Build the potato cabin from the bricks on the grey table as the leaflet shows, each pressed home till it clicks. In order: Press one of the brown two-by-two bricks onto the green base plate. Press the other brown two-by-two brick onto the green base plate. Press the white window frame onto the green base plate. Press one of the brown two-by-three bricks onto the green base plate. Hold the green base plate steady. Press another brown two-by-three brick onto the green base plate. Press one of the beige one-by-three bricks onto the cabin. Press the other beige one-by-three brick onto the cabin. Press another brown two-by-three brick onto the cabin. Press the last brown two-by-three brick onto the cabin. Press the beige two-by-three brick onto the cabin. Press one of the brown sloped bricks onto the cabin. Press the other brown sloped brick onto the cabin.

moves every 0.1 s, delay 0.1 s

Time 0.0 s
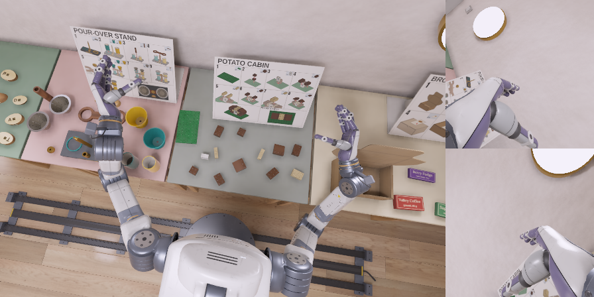C575 R586687324421483559562477575096t515488623i521606624m504606625r487607622l472604602e591774240 L430655350558489581582505443096t515512623i521394624m504394625r487393622l472396602e395740288

hold
R500499500 L500498500
R500495500e500495500 L500495500e500495500
R500489500e500488500 L500489500e500489499
R500482500e500482499 L500483500e500483499
R500478499e500479500 L500478499e500478500
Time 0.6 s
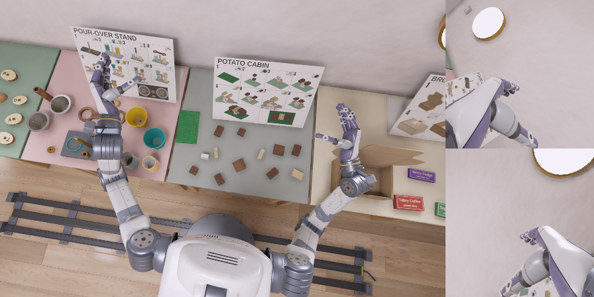C575 R586683324421483559562477575096t515488623i521606624m504606625r487607622l472604602e591770240 L430651351558489581582505443096t515512623i521394624m504394625r487393622l472396602e395736289

R500474500e502476502 L500474500e500475502
R500473500e502475503 L500473500e500473503
R500476500e501476501 L500476500e500476501
R500476500e501477501 L500477500e500477501
R500478500e500478500 L500478500e500478500
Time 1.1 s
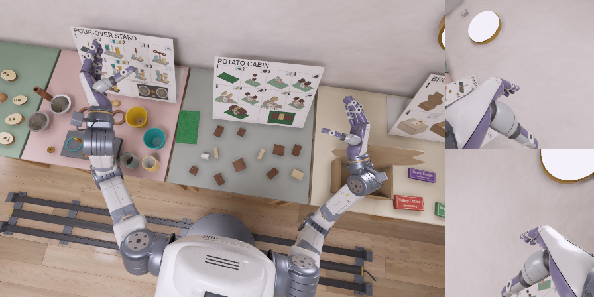C575 R586670324421483559562477575096t515488623i521606624m504606625r487607622l472604602e592758241 L430638350557489581582505443096t515512623i521394624m504394625r487393622l472396602e396723289

R500478500e500478500 L500478500e500478500
R500479500e499478500 L500478500e500478500
R500477500e500477501 L500477500e500477500
R500479500e500478499 L500479500e500479499
R500479500e500478499 L500479500e500479499
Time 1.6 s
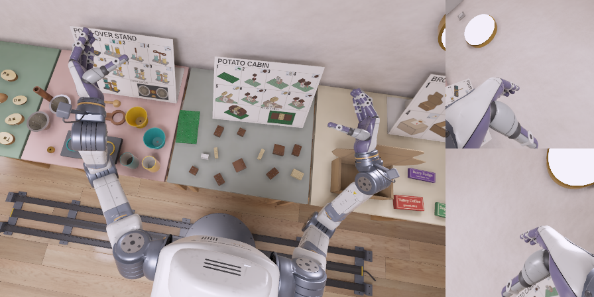C575 R586658324421483559562477575096t515488623i521606624m504606625r487607622l472604602e592746241 L430626350558489581582505443096t515512623i521394624m504394625r487393622l472396602e396712289

R500478500e500478500 L500478500e500479500
R500478500e500478501 L500478500e500479500
R500479500e500479500 L500479500e500479500
R500479500e500479500 L500479500e500479500
R500479500e500479500 L500479500e500479500
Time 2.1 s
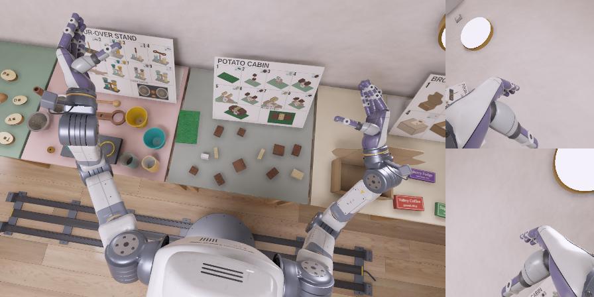C575 R586647324421483559562477575096t515488623i521606624m504606625r487607622l472604602e592735241 L430615350558489581582505443096t515512623i521394624m504394625r487393622l472396602e396701290

R500479500e499479500 L500479500e500479499
R500479500e499478499 L500479500e500479499
R500480500e498479498 L500480500e500480498
R500484500e497481496 L500484500e500483496
R500490500e498488497 L500490500e500490497
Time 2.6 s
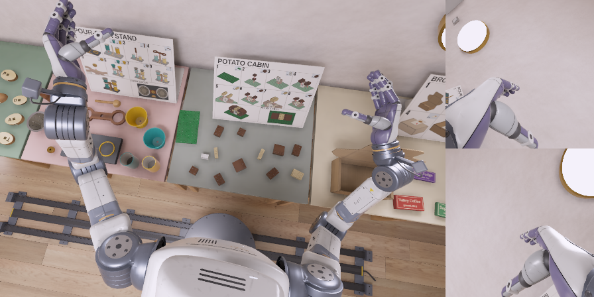C575 R586637324421483559562477575096t515488623i521606624m504606625r487607622l472604602e591724240 L430605350558489581582505443096t515512623i521394624m504394625r487393622l472396602e395691289

hold
hold
hold
hold
hold
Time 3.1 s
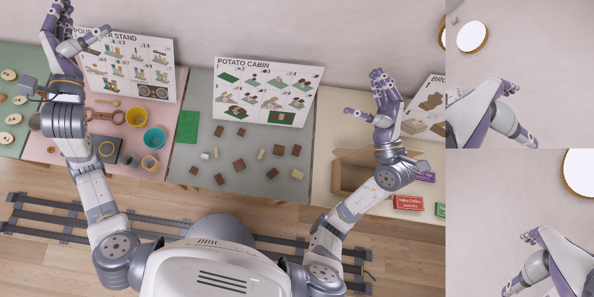C575 R586636324421483559562477575096t515488623i521606624m504606625r487607622l472604602e591723240 L430604351558489581582505443096t515512623i521394624m504394625r487393622l472396602e396690289

hold
B500504500
B500517501
B500532502
B500543502
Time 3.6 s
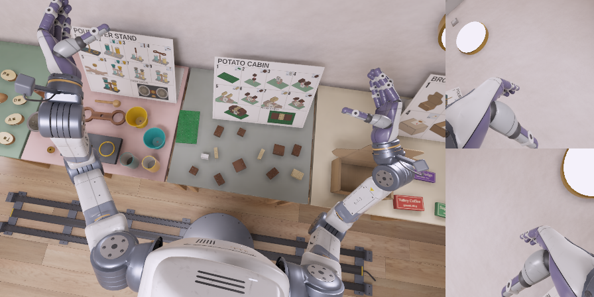C575 R582637325421482559562477575096t515488623i521606624m504606625r487607622l472604602e585723241 L426604351557489581582506443096t515512623i521394624m504394625r487393622l472396602e389689289

B500542502
B500531501
B500513501
hold
hold
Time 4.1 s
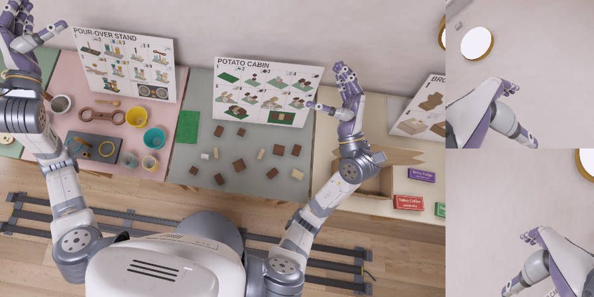C575 R565636327421483559561477576096t515488623i521606624m504606625r487607622l472604602e571723243 L408604353557489581582505443096t515512623i521394624m504394625r487393622l472396602e376690291

hold
hold
hold
hold
hold
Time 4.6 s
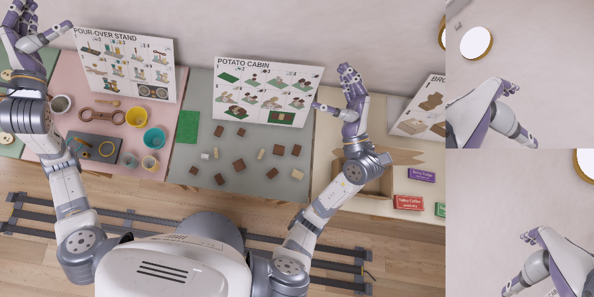C575 R566636327421483559561477576096t515488623i521606624m504606625r487607622l472604602e572723243 L409604353557489581582505443096t515512623i521394624m504394625r487393622l472396602e376689291

hold
hold
hold
Lm500502500
Li498500500m500519499r500511501l500502501
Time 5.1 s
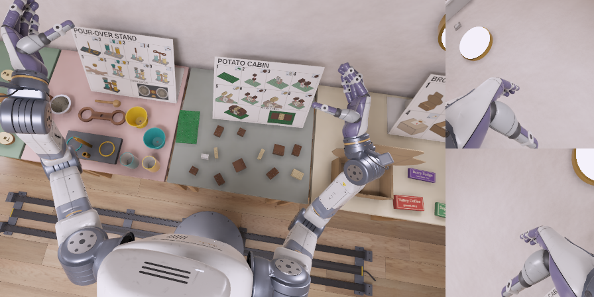C575 R567636327421483559561477576096t515488623i521606624m504606625r487607622l472604602e572723243 L410604353557489581582505443096t515512623i521394624m504394625r487393622l472396602e377689291

Li496500500m500544485r500542494l502524507
Li495500500m502555462r502564467l506554496
Lm502542456r503552448l507561468
Li498500500m502518468r502524456l504538454
Ll502512463
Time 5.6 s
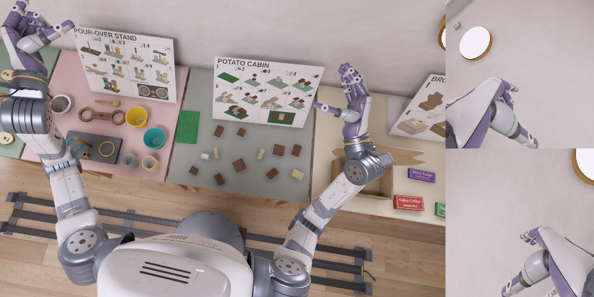C575 R567636327421483559561477576096t515488623i521606624m504606625r487607622l472604602e572723243 L410604353557489581582505443071t515512623i516396624m506456582r490461575l478462577e377689291

Lm500501494r500500495l500500483
Lm500500496r500499495l501500494
Rm500498500 Lr500499496
Ri498500500m500481499r500489501l500498501
Ri496500500m500456485r500458494l502476507
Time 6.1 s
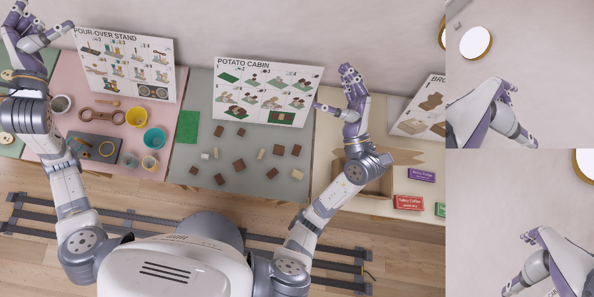C575 R567636327421483559561477576096t515488623i521606624m504601625r487604622l472604603e572723243 L410604353557489581582505443072t515512623i516394624m506456575r490460567l479461559e377689291

Ri495500500m502445462r502436467l506446496
Rm502458456r503449447l507439468
Ri498500500m502482468r502476456l504462454
Rl502488463
Rm500499494l500500483
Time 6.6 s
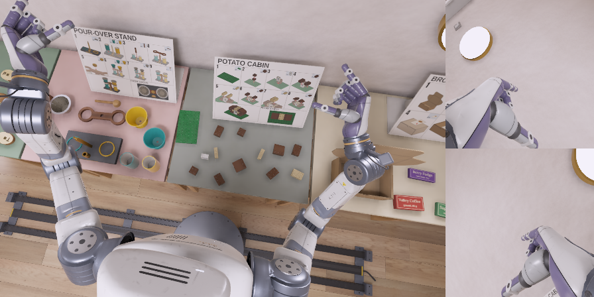C575 R567636327421483559561477576072t515488623i516605624m506544579r490539571l478539565e572723243 L410604353557489581582505443072t515512623i516394624m506456575r490460567l479461559e377689291

Rm500500496r500501495l501500494
Rr500501496
R498499500500499502500
R494498500501497505500e498501499
R490496501501494509500e498502498
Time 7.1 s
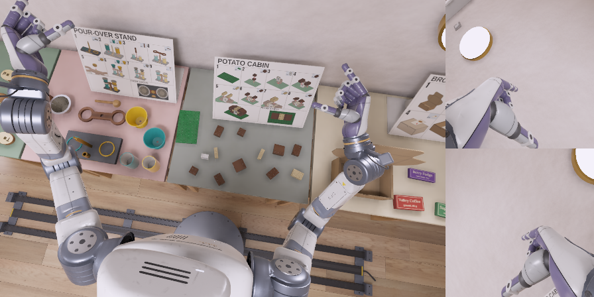C575 R566636327421480557561479576072t515488623i516605624m506544575r490540567l479539559e572723243 L410604353557489581582505443072t515512623i516394624m506456575r490460567l479461559e377689291

R487494501501492513500e498502498
R484493500502489518500e496503499
R482492500502487522500e494504498
R481491500501484525500e493504498
R481491499500481528500e493504497
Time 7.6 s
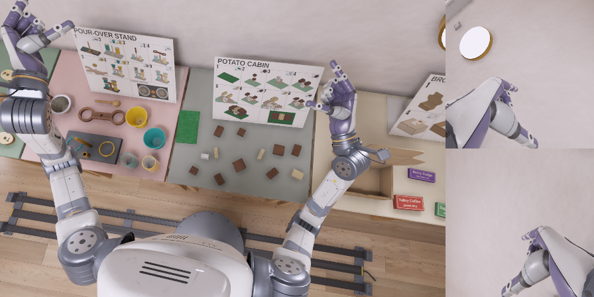C575 R558631327422453541548495587072t515488623i516605624m506544575r490540567l479539559e569725242 L410604353557489581582505443072t515512623i516394624m506456575r490460567l479461559e377689291

R481492499500479533500e492505496
R482493499499477536500e491506496
R483495499497474540500e490506496
R486499501496471543500e489506495
R489504503494469546500e488507494
